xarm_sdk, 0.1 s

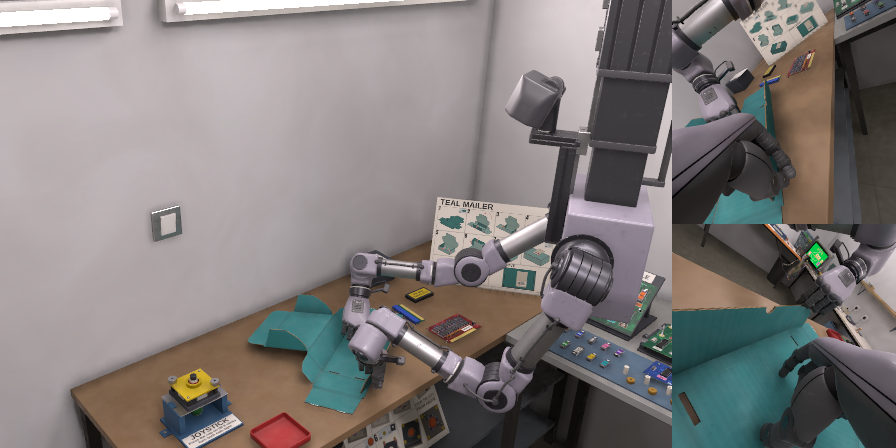R 597 -35 18, 13 6 -99, -33 94 1, 40, tips 16 8 124, 24 84 125, 5 43 74, -11 40 66, -27 38 59. L 476 157 44, -3 -1 -100, -17 99 -1, 0, tips 9 -44 122, 20 -46 123, 5 -44 68, -12 -41 60, -27 -39 54. Base. Camera 121 1523 1119, 30 -86 -40, -94 -34 2
right.set_servo_cartesian([596.5, -35.1, 18.1, 179.1, 8.0, -160.8])
right.set_gripper_position(358)
right.move_thumb(16.5, 8.4, 124.2)
right.move_index(23.9, 84.3, 125.2)
right.move_middle(5.0, 43.4, 74.4)
right.move_ring(-11.3, 40.2, 66.2)
right.move_little(-27.1, 37.7, 59.3)
left.set_servo_cartesian([476.5, 156.7, 43.6, -179.6, -2.0, -170.4])
left.set_gripper_position(0)
left.move_thumb(8.6, -44.2, 122.3)
left.move_index(20.3, -45.8, 122.9)
left.move_middle(5.0, -43.9, 67.6)
left.move_ring(-11.5, -40.9, 59.9)
left.move_little(-27.5, -39.1, 54.2)
base.move(0.0, 0.0, 0.0)

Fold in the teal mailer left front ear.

right.set_servo_cartesian([590.8, -35.1, 1.1, 178.0, 8.0, -160.4])
right.set_gripper_position(371)
right.move_thumb(12.6, 6.6, 125.0)
right.move_index(24.5, 85.2, 125.4)
right.move_middle(5.0, 43.5, 74.5)
right.move_ring(-11.4, 40.2, 66.3)
right.move_little(-27.1, 37.5, 59.7)
left.set_servo_cartesian([500.1, 157.1, 47.4, -179.7, -2.1, -170.4])
left.set_gripper_position(5)
left.move_thumb(9.3, -42.6, 122.9)
left.move_index(20.0, -47.2, 123.6)
left.move_middle(5.0, -44.0, 67.4)
left.move_ring(-11.7, -40.9, 60.0)
left.move_little(-27.4, -39.1, 53.6)
base.move(0.1, -0.1, 0.0)
